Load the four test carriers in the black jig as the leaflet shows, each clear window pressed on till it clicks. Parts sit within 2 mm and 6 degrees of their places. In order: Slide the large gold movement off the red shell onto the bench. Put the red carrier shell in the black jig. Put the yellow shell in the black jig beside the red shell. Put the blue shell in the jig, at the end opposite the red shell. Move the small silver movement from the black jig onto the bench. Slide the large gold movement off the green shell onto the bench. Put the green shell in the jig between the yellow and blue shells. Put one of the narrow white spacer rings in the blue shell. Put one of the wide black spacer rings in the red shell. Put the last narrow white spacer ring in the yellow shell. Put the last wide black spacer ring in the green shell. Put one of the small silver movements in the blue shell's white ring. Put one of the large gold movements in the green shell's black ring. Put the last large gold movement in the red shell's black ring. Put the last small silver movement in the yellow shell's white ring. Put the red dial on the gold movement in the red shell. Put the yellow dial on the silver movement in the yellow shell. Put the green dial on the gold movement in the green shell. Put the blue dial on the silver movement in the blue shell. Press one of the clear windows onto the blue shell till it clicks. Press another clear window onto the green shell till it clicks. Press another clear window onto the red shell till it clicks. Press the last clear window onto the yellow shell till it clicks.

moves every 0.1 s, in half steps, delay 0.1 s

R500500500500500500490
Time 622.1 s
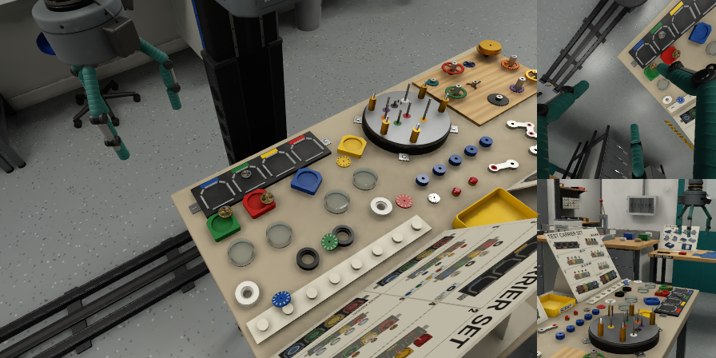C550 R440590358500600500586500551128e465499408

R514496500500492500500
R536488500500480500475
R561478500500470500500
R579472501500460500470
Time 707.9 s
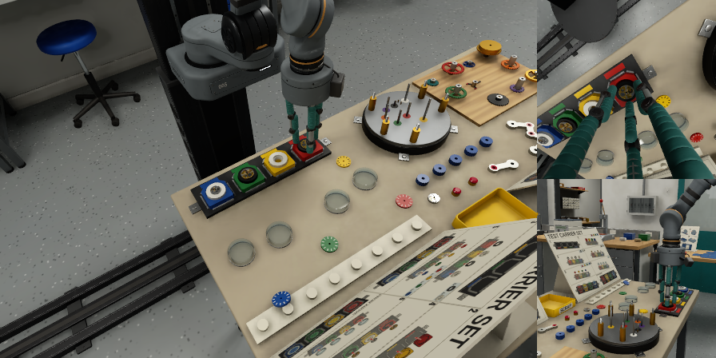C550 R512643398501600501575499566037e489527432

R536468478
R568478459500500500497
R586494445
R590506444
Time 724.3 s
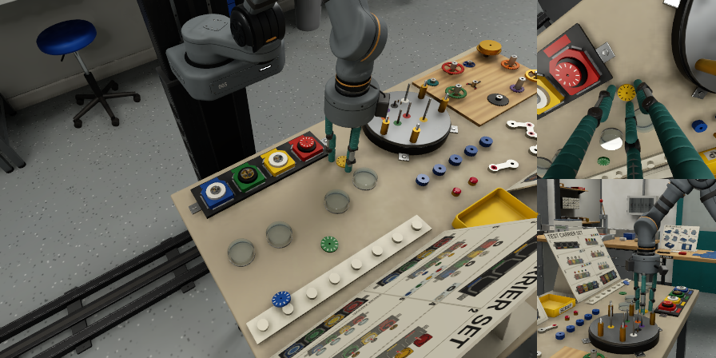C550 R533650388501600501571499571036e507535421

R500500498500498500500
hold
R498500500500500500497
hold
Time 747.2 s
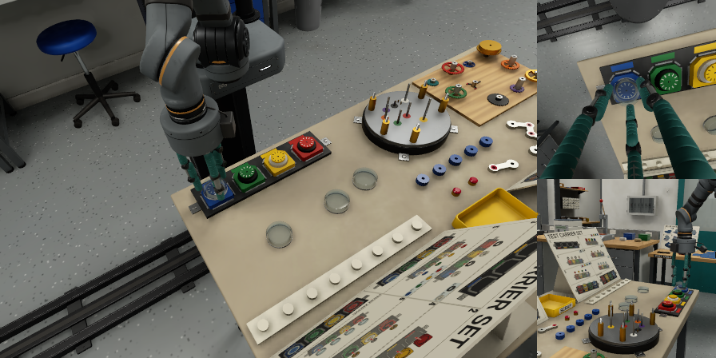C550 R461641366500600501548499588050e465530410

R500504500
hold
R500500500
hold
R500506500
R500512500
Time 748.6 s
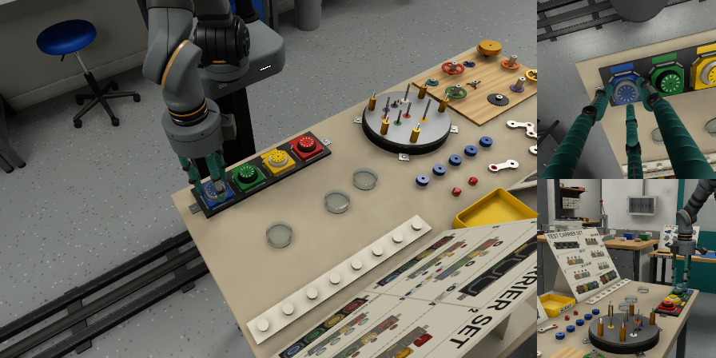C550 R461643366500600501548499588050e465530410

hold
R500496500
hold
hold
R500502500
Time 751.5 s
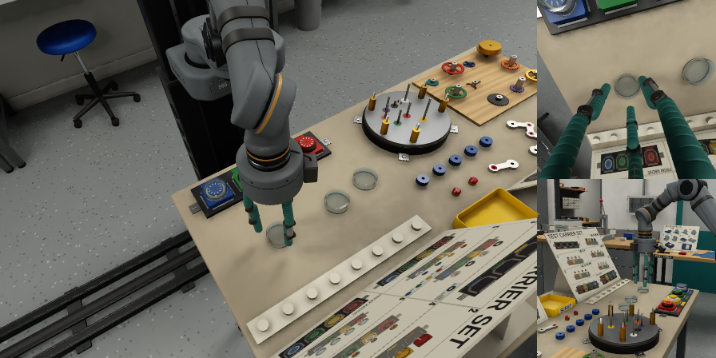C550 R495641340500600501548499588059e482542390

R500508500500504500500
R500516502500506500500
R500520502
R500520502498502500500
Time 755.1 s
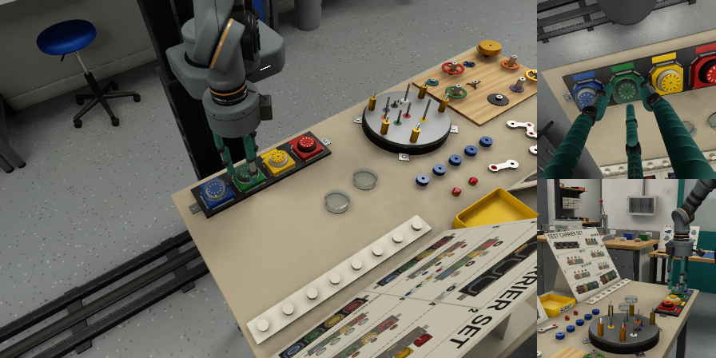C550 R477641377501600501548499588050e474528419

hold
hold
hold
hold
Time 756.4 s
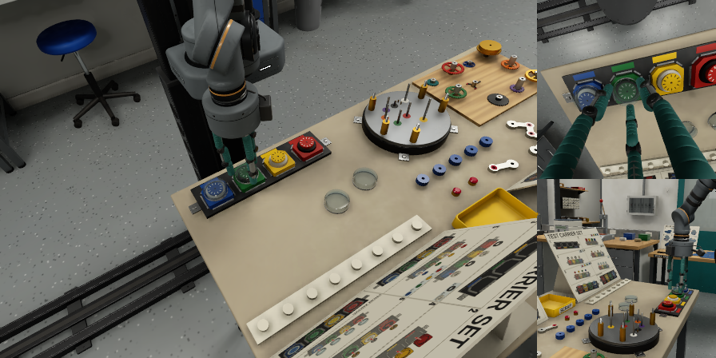C550 R477642377501600501548499588050e474528419

R502498502
R502490502
R502490502
hold
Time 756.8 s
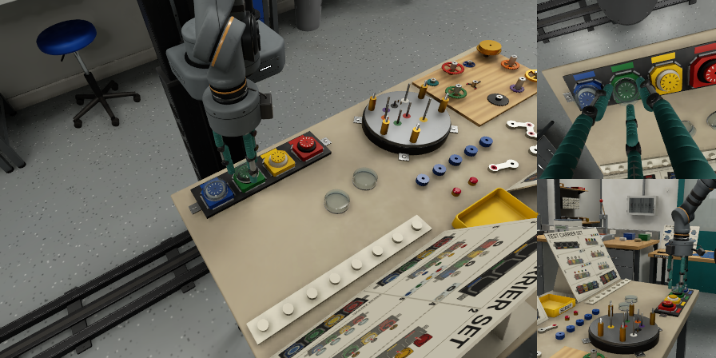C550 R478640377501600500548499588050e474528420

hold
R500500498
hold
R500502500
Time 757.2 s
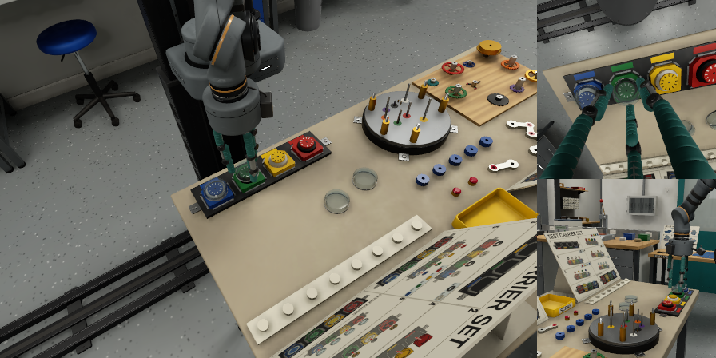C550 R478640377501600501548499588050e474528421

R500506500
R500510500
R500514500
hold
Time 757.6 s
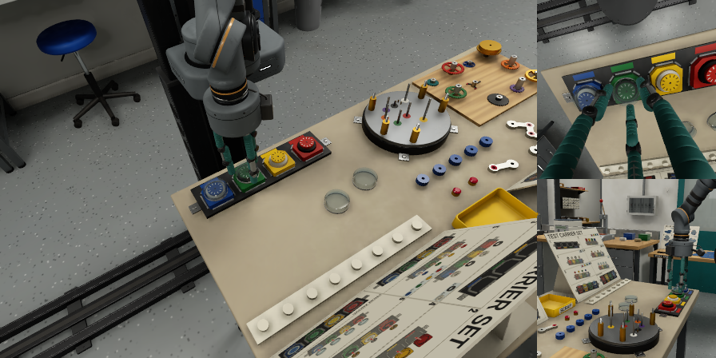C550 R478642377501600501548499588050e475528420

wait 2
R500502500
hold
R500508500
R500514500
R500520500
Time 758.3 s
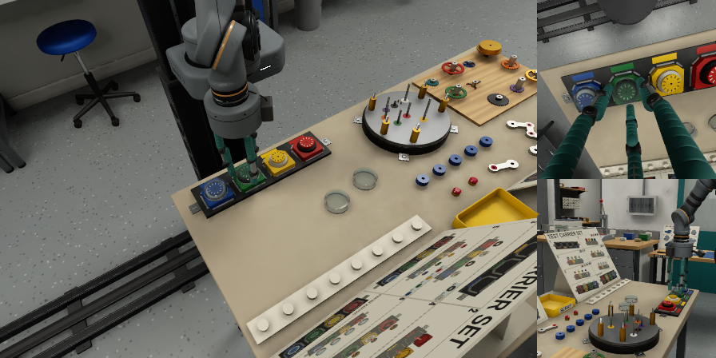C550 R478642377501600500548500588050e475528419

R500524500
hold
hold
R500514500
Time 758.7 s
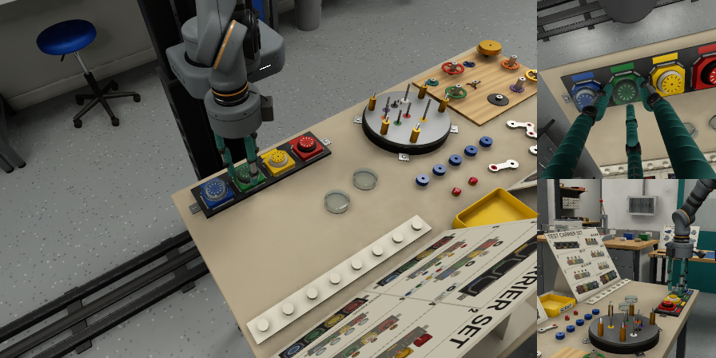C550 R478643377500600499548501588050e475528419

R500506500
R500500500
R500494500
R500494500
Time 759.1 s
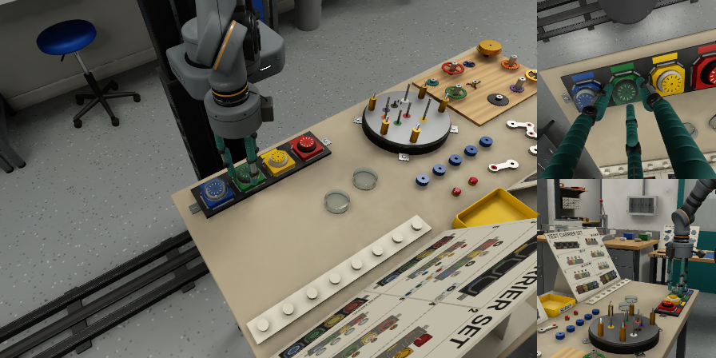C550 R478643377500600500548500588050e475528419

R500496500
hold
hold
R500502500
R502504500
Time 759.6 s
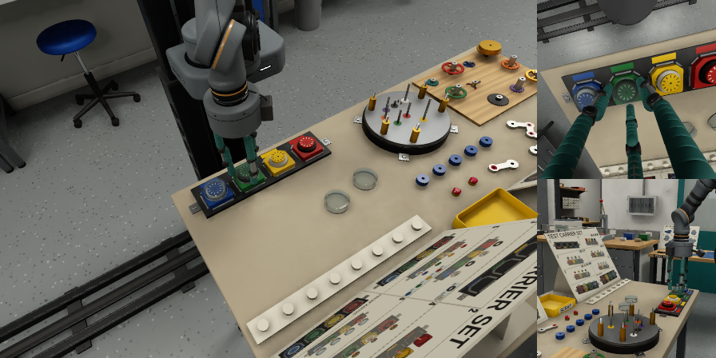C550 R478642377501600500548499588050e474528419

R502504500
R500504500500500500510
R500502500500500500509
hold
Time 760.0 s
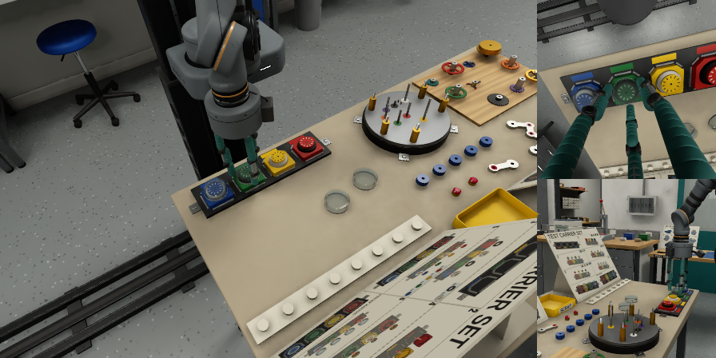C550 R478643377501600501548499588054e475528419

hold
R500498500
R502480498
R509464495
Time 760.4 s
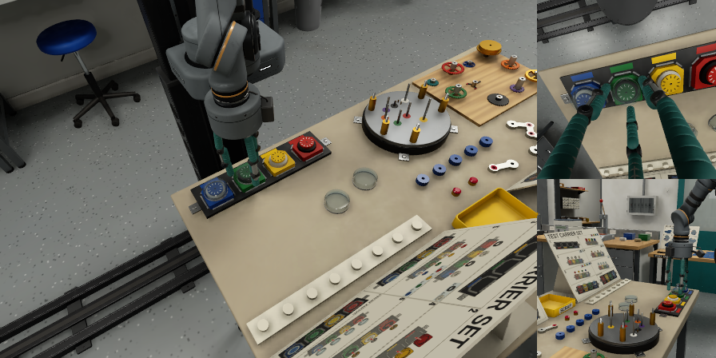C550 R478642377501600501548499588059e475528419

R539466484
R574478472
R593496465
R598508461
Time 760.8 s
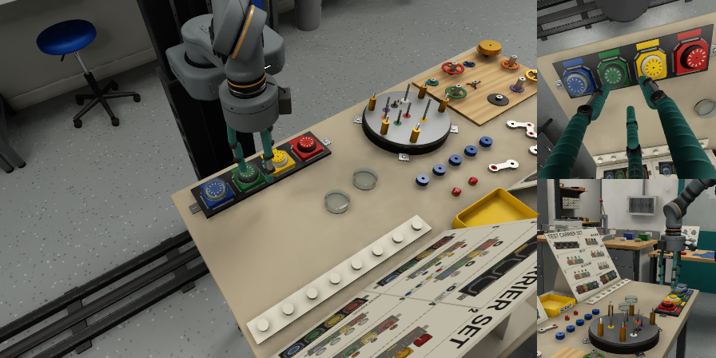C550 R489636373500600501548499588059e478528420

R598512461500500500500
R600512462
R600512462
R595514463
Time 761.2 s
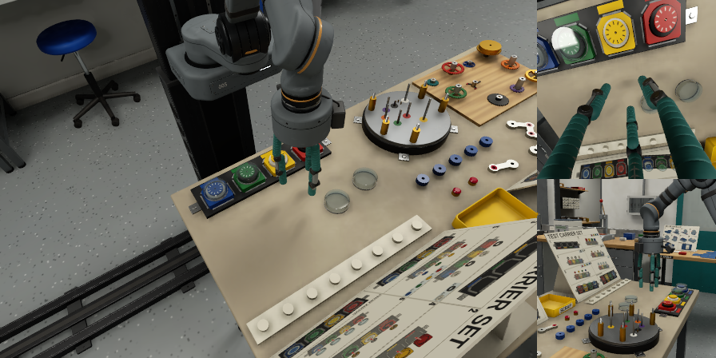C550 R510638364499600502548499588059e489533411

R578518468
R557520477
R528514488
hold
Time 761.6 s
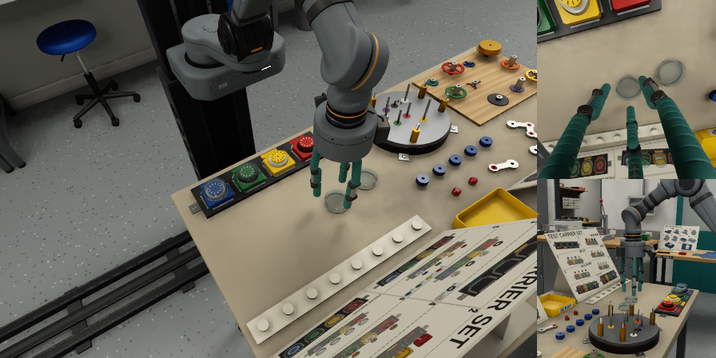C550 R525642359499600502548499588059e500540403

hold
hold
R500516498500504500500
R500530500500508500500
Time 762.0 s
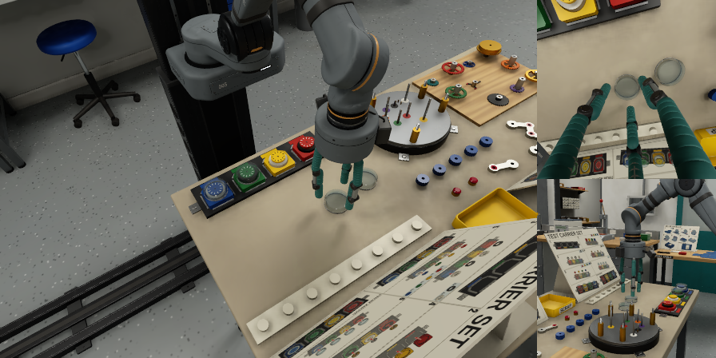C550 R525642359500600501548499588059e500540403

R500528500
R500518500
hold
R500504500500500498482
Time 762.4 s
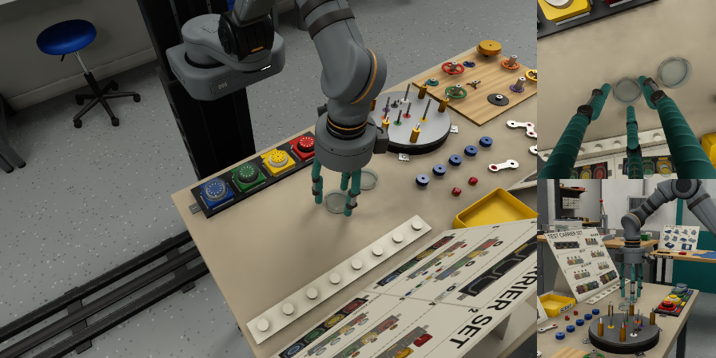C550 R525647359500600501551499586059e501542401

R500500500500496498500
R498500500500492500500
R500500500
hold
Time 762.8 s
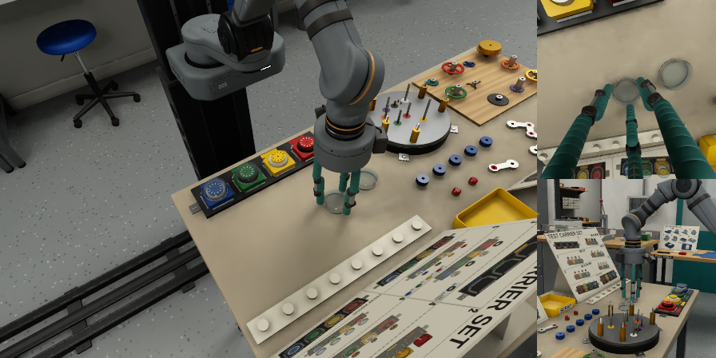C550 R525647359500600501548499588051e501542401

hold
hold
hold
hold
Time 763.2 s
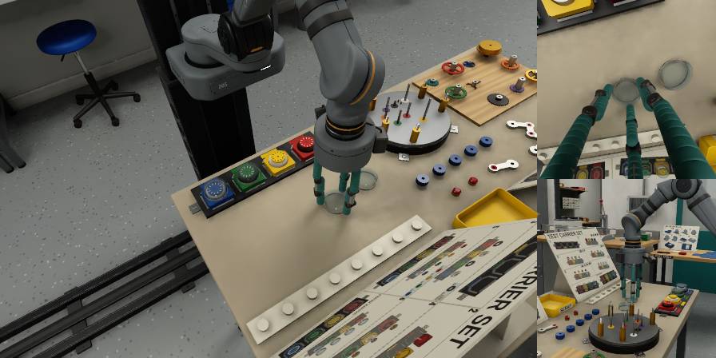C550 R525647359500600501548499588050e501542401

hold
R502502500
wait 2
R499490504
R498476514
R486466546
R473464579
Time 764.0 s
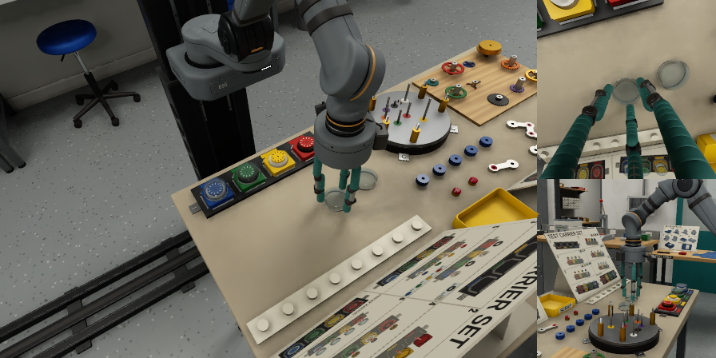C550 R525645360501600501548499588050e500540403

R468470596
R465478600
R465484602
R467486600e475476589
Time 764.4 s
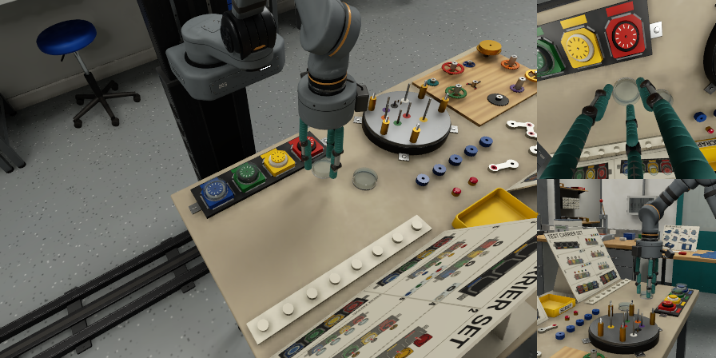C550 R519639379501600500548500588050e494531420

R472494585
R480504562
R489514531
R497518508
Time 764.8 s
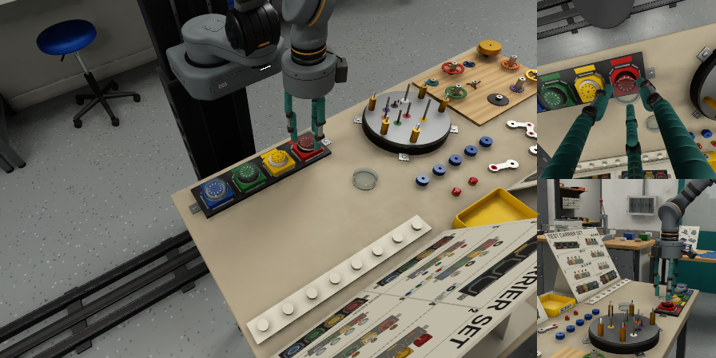C550 R513638397501600500548499588050e489527436

R500512500
R500504500
hold
hold
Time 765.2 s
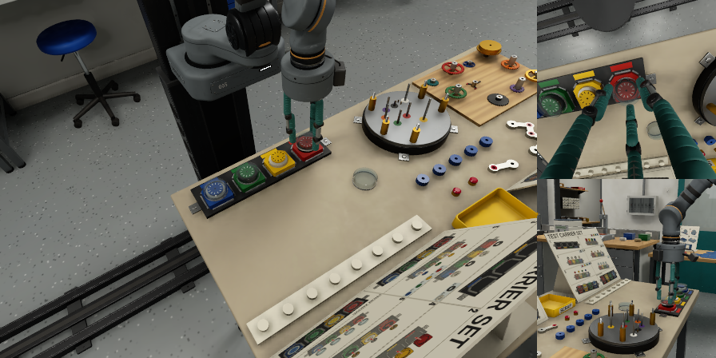C550 R512640398500600501548499588050e490527435

R500502500
R500504500
R500510500
R500512500
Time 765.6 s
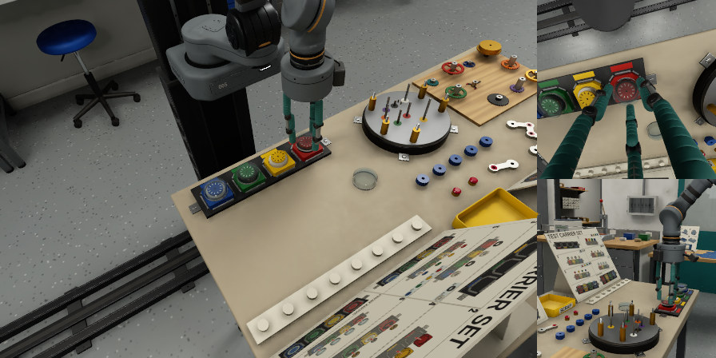C550 R512640398500600501548499588050e490527435

R500508500
hold
hold
R500508500
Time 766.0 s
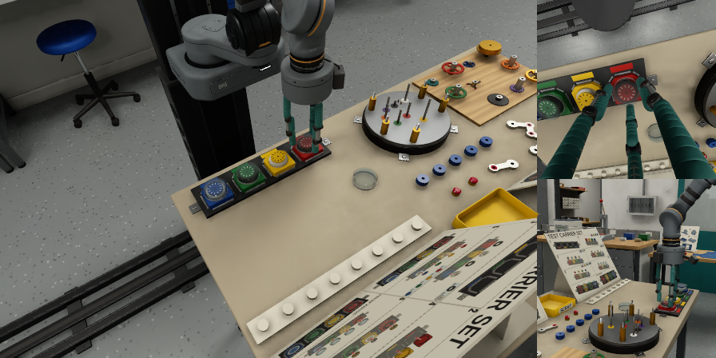C550 R512642398500600501548499588050e491527434

R500514500
R500520500
R500524500
R500524500
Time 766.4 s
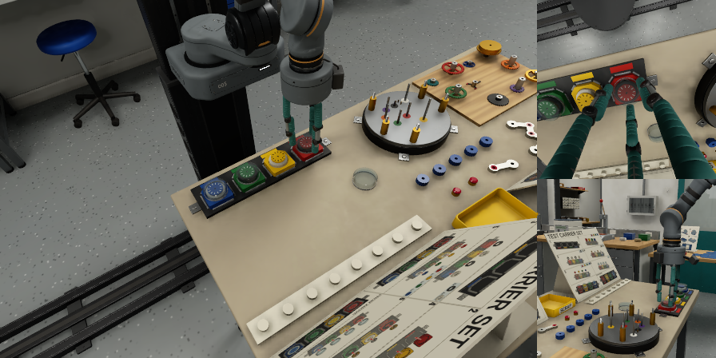C550 R512642398501600501548499588050e491527433

R500522500
R500514500
R500506500
R500500500
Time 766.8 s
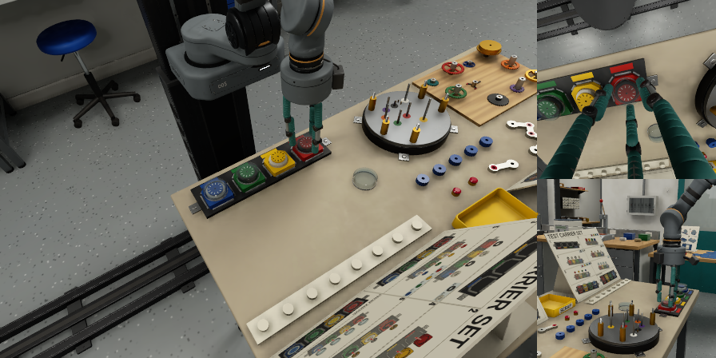C550 R512643398501600500548500588050e491528434

R500494500
R500492500
hold
hold
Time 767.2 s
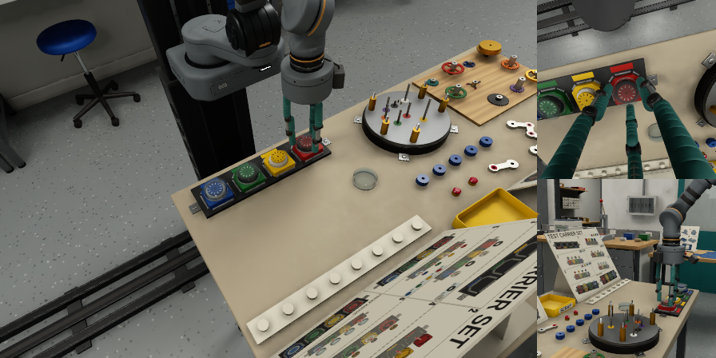C550 R512642398500600501548499588050e491528434

hold
R500502500
R500504500
R500506500
R500506500500500500510
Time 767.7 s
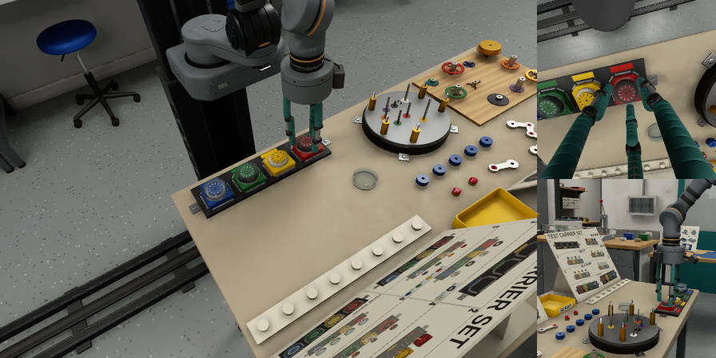C550 R512642398500600501548499588050e491527434

R500502500500500500509
R500502500
hold
R500498500
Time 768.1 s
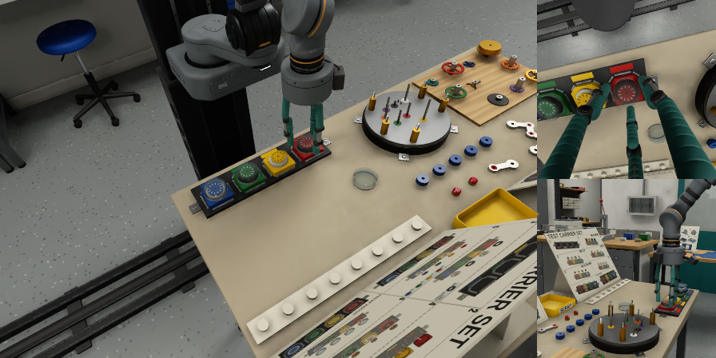C550 R512643398500600501548499588059e491528433

R502480500
R509462493
R535462471
R563476448
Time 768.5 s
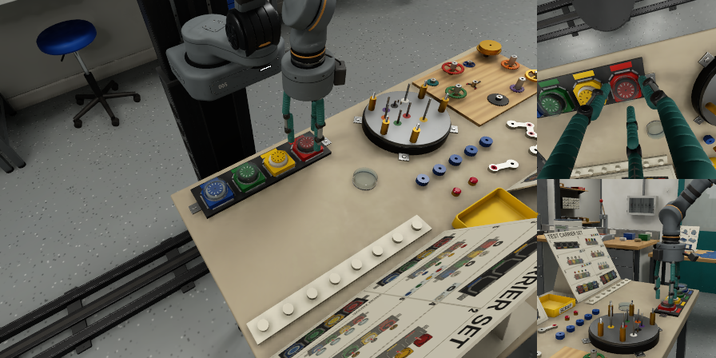C550 R513638397501600501548499588059e490527436

R582492433
R587504429
R585508429
R580514432
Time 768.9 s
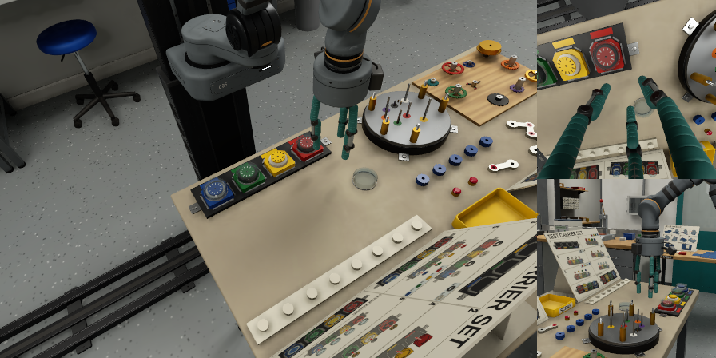C550 R529635385500600502548499588059e499531424

R561528447
R538538468
R517526485
hold
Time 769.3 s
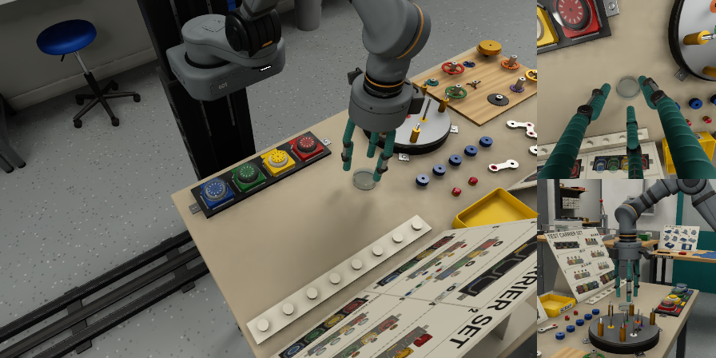C550 R542641374499600502548498588059e510539412

hold
R500500500
R500504500
R500516500500504500500
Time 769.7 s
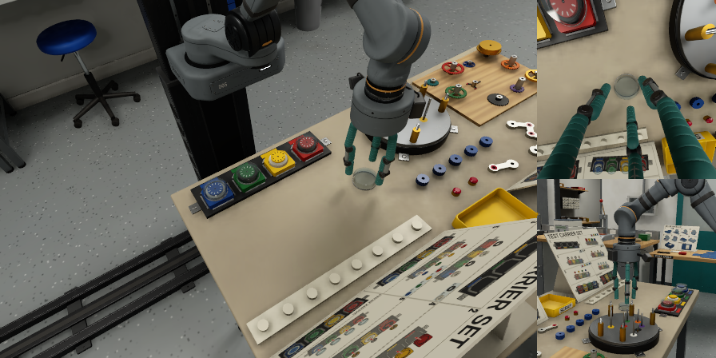C550 R543642373500600501548499588059e510540412

R500528502500508500500
R500528502
R500520500
R500510500
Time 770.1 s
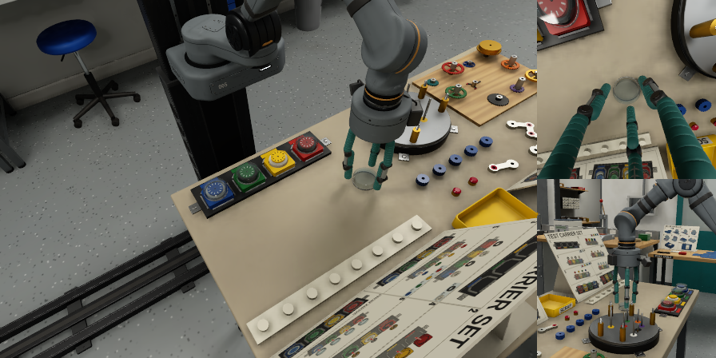C550 R543646373500600501551499586059e511541411

R500504500500500500482
R500500500500496500500
R500500500500492500500
R500500500
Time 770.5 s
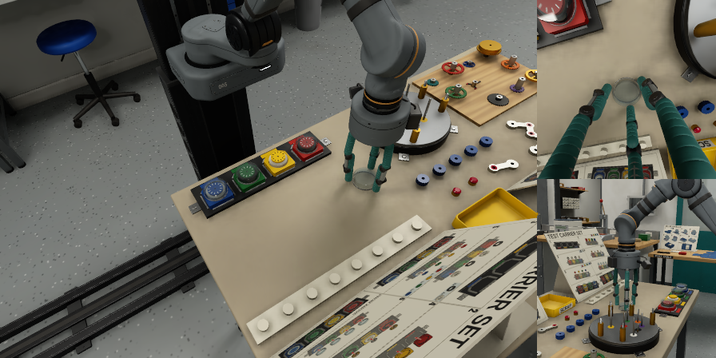C550 R543648373500600501550499586052e512541410

hold
hold
R498488500
R491474503
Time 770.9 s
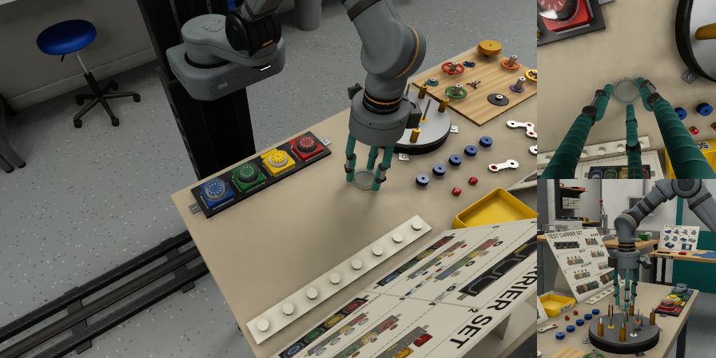C550 R543648373500600501548499588050e512541410

R464458512
R434452521
R411462526500500500500
R402480530
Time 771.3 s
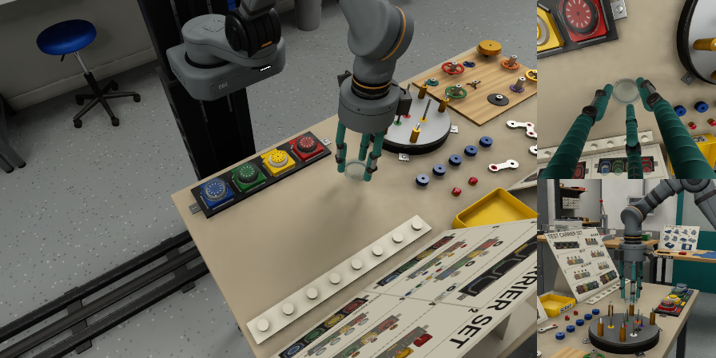C550 R535640375501600501548499588050e504536416

R398490530
R397490532
R397492532e449482540
R400496530e455486539
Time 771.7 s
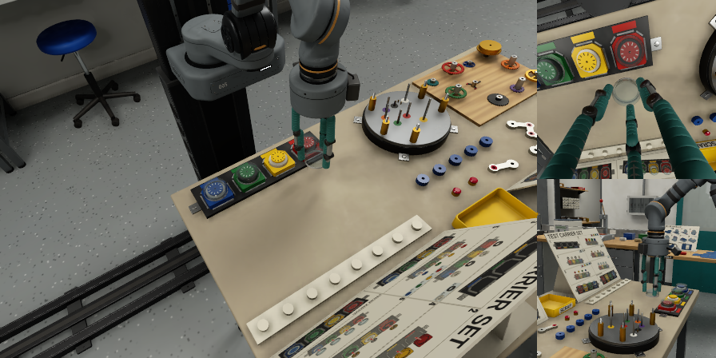C550 R514636382502600500548499588050e490529425

R421506525
R444516517
R470522509
R489522502
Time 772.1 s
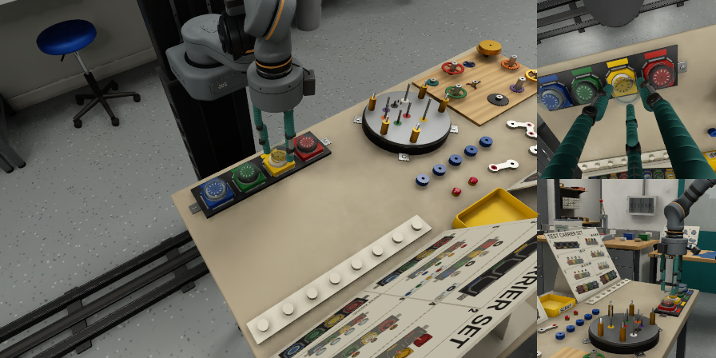C550 R496637387501600501548499588050e482527431

R498514500
R500504500
hold
hold
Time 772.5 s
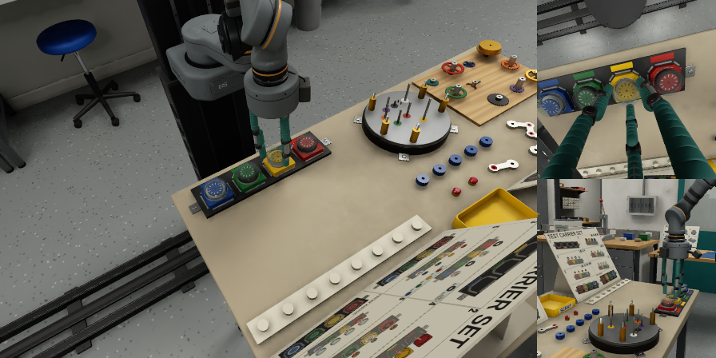C550 R495640387500600501548499588050e483527428

R500502500
R500504500
R500510500
R500514500
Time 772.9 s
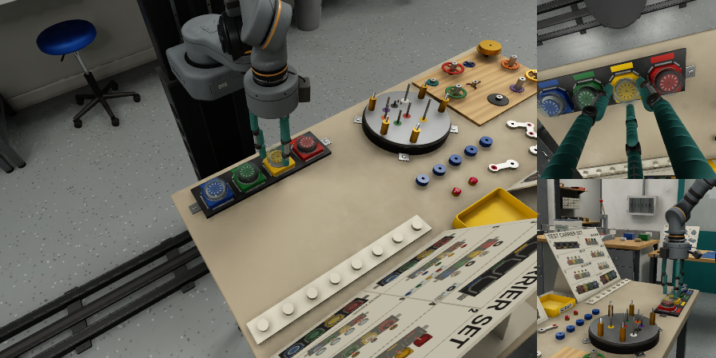C550 R495641387500600501548499588050e483527428

hold
hold
hold
R500508500
R500516500
